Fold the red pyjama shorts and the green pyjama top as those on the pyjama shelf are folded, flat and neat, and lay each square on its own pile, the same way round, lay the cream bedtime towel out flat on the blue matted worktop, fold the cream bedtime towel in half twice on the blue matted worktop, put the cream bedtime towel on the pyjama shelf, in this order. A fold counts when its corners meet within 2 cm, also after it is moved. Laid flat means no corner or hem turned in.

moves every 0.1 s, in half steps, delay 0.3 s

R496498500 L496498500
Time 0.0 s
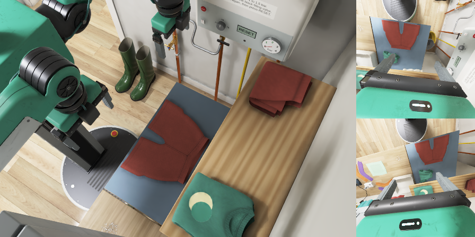C566 R444660318500600500556500583110e384621248 L488682391500600500556500583110e458613478

hold
R495502504504502500500
R495508511511504502500
R494514517517508504500
R491520525521512504500
R488522533528516508500
R489522540535518513500
R487520546540522516500
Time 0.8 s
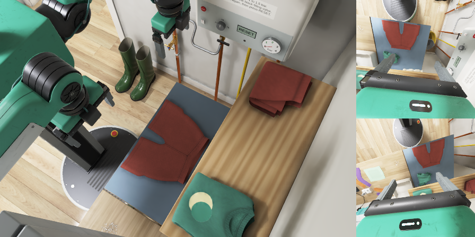C566 R443662321498600509560493580110e385623246 L488682391500600500556500583110e458613478

R486518552545528519500e512566470
R483512556550532525500
R483504556553536532500
R484494554555540540500e503584469
R488484552558542547500e500592469
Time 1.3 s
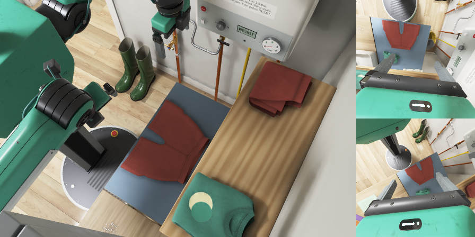C566 R441668334490589544577479560110e387635240 L488681391500600500556500583110e458613478

R494476543562544556500e493602467
R501468532562546563500e488604471
R510462518563546573500e483606475
R521460501563544580500e476608478
R530464486566542587500e470610483
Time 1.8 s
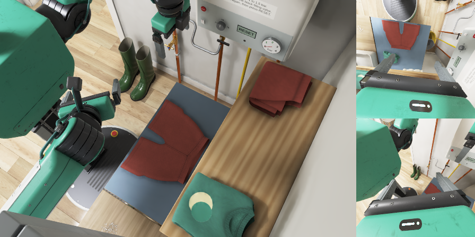C566 R439664347486548587598497517110e387657232 L488681391500600500556500583110e457613478

R541474469567540592500e460610484
R551488454566536597500e456610491
R555506443565530599500e453608496
R557526432566528601500e445602501
R554550426568524602500
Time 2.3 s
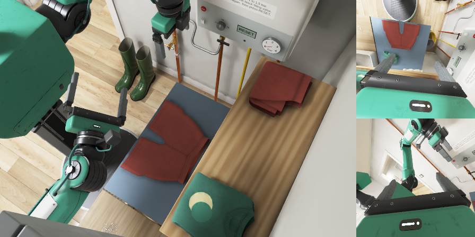C566 R448656344511488599573568500110e380684226 L488682391500600500556500583110e457613478

R549570422568522602500
R541592424567520600500
R531610429565520599500
R518624435563520595500
R502630444561518591500e433556516
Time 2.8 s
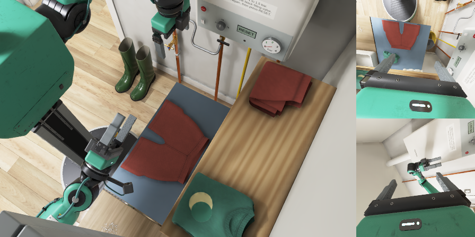C566 R463668325558466574494589545110e364710226 L488681391500600500556500583110e458613478

R487636456559518585500e435546516
R474634467555518580500e437538517
R463632476550516577500e439534518
R453624484546516572500e443526516
R445612493541516566500e449520513
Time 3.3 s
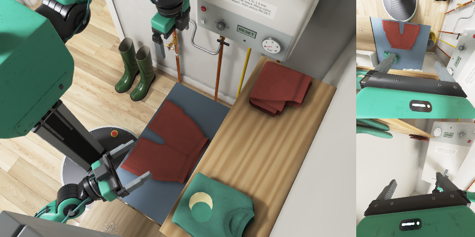C566 R466703310587495549453523585110e346727230 L488681391500600500556500583110e458613478

R443598500536514559500e455516511
R444584502530512553500e461512513
R446574503526512545500e465508511
R451560507521510537500e471506508
R457546508516506531500e480506506
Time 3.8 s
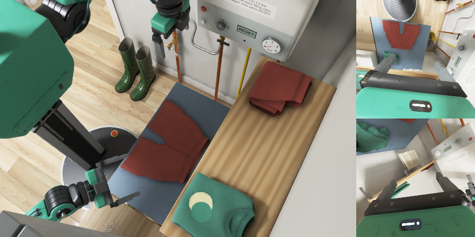C566 R453734307585532542471461588110e330734234 L488681391500600500556500583110e458613478

R465532506511504524500e485502505
R476520504506504516500
R487510501
hold
R497500501500500500500
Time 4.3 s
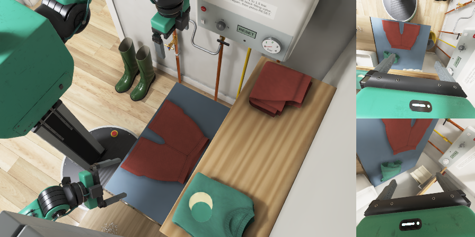C566 R442747308575550543492442581110e322736237 L488681391500600500556500583110e458613478

R499498502
hold
hold
L496500500497496501500
L495502497493490503500
L494506494490484505500
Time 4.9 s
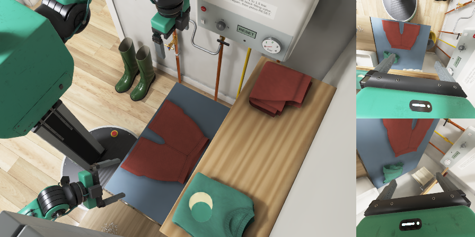C566 R441748308575551543494441581110e321736237 L488681391500600500556500583110e458613478

L492510490485478509500
L490512486480468513500e501518517
L487514483477460518500
L485514479474454522500
L487512473471448527500
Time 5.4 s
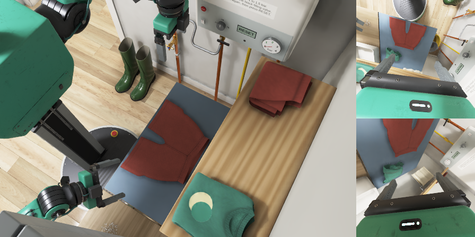C566 R441748308575551543494441581110e321736237 L487683389495599491544510589110e458616480

L489508469469442534500e504542531
L489506465469436542500e504546531
L493502460466430550500e506556532
L495498456466428557500e507564533
L499494457467428567500e510570533
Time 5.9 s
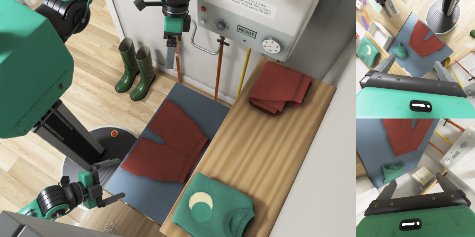C566 R441748308575551543494441581110e321736237 L484687382482590460492539592110e458625488

L505490456466426576500e511574528
L512486455468426584500e512578526
L517486459470430592500e515586521
L522490462470434599500e514588519
L527494465472438603500e515586510
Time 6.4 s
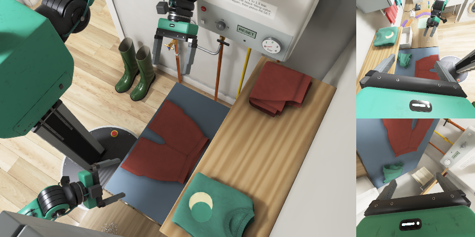C566 R441748308575551543494441581110e321736237 L485686370477558422417531547110e460642497

L530498467473444609500e518584502
L529506469473450613500e519584496
L531518470475454614500e520586494
L528528471476460615500e522590488
L523536472476464615500e520584484
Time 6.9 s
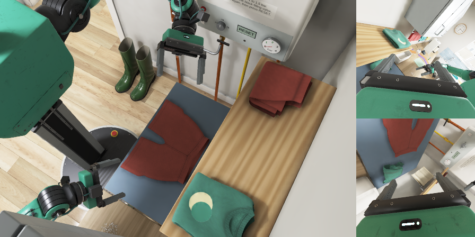C566 R441748308575551543494441581110e321736237 L493684360493518402416445496110e464664501

L517542470478468612500
L509550470482474607500
L500554469483476601500e521562471
L492560469486478596500
L484558469488480590500
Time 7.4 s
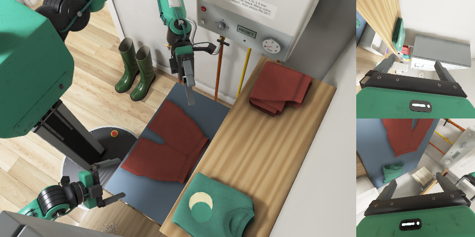C566 R441748308575551543494441581110e322736237 L501695350519503402520402501110e470690495

L478558472492484583500e517548466
L475554472494486572500e519534470
L473548476497488564500e518530469
L472544477498488558500e516530472
L473536483499490547500e512524474
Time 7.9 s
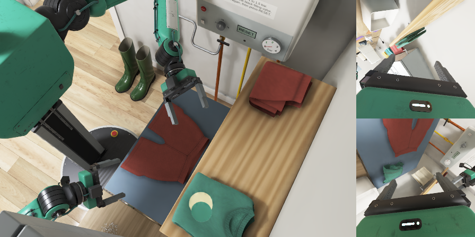C566 R441748308575551543494441581110e321736237 L498710342529514405583447518110e475704487

L474530486500492538500e510520478
L479522489501494529500e509514482
L484514492502496520500
L490508496501498510500
hold
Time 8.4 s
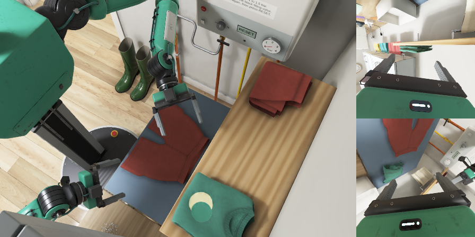C566 R441748308575551543494441581110e321736237 L492720337529525408595484525110e477710482

hold
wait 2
L496498502
L496496502
hold
hold
